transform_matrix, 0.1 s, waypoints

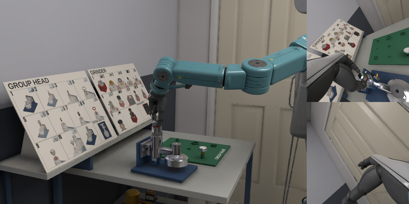R 311 -463 362, 94 33 -1, 32 -89 32, 96, tips 15 -12 123, 21 106 124, 4 106 125. L 453 596 184, 1 0 -100, -87 50 -1, 17, tips 16 -24 125, 15 -69 125, 6 -44 65. Base. Camera -304 1555 485, 62 -76 -19, -78 -63 1
right matrix: -0.095 0.318 0.943 0.311 0.311 -0.891 0.332 -0.463 0.946 0.325 -0.014 0.362; gripper: 0.096; thumb: 0.015 -0.012 0.123; index: 0.021 0.106 0.124; middle: 0.004 0.106 0.125
left matrix: -0.496 -0.868 0.006 0.453 -0.868 0.496 -0.003 0.596 -0.001 -0.007 -1.000 0.184; gripper: 0.017; thumb: 0.016 -0.024 0.125; index: 0.015 -0.069 0.125; middle: 0.006 -0.044 0.065
base: 0.000 0.000 0.000

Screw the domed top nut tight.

right matrix: -0.095 0.318 0.943 0.311 0.311 -0.891 0.332 -0.464 0.946 0.325 -0.014 0.362
left matrix: -0.496 -0.869 0.003 0.452 -0.869 0.496 -0.001 0.597 -0.001 -0.004 -1.000 0.184; gripper: 0.025; thumb: 0.016 -0.016 0.124; index: 0.015 -0.076 0.125; middle: 0.006 -0.044 0.068
base: 0.000 0.001 0.000
